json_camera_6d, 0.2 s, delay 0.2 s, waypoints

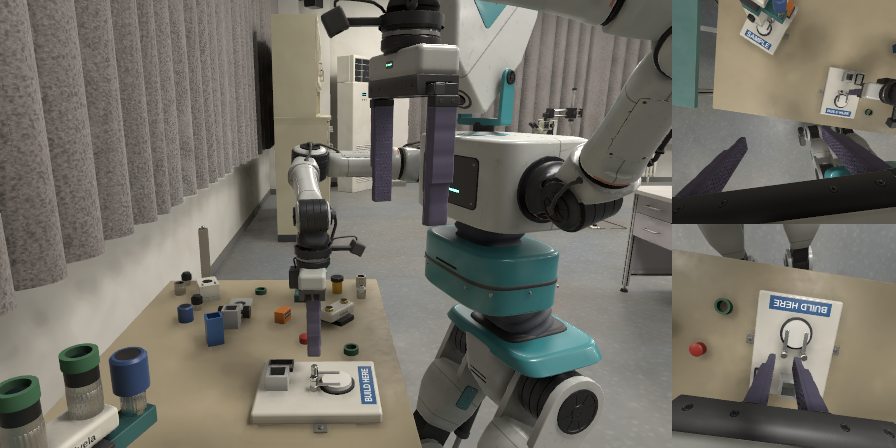R -42 236 917, 0 97 23, 1 23 -97, 30. L 81 -26 549, 0 97 24, -31 -22 93, 128. Base. Camera 1284, 0 -97 -24
{"right": {"position": [-0.042, 0.236, 0.917], "rotation": [1.000, -0.004, 0.006, 0.007, 0.234, -0.972], "gripper": 0.030}, "left": {"position": [0.081, -0.026, 0.549], "rotation": [-0.952, 0.074, -0.297, -0.306, -0.224, 0.925], "gripper": 0.128}, "base": [0.000, 0.000, 0.000]}

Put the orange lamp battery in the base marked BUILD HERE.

{"right": {"position": [-0.044, 0.233, 0.922], "rotation": [1.000, -0.008, -0.003, -0.001, 0.236, -0.972], "gripper": 0.062}, "left": {"position": [0.080, -0.027, 0.548], "rotation": [-0.952, 0.075, -0.297, -0.306, -0.224, 0.925], "gripper": 0.128}, "base": [0.000, 0.000, -0.001]}
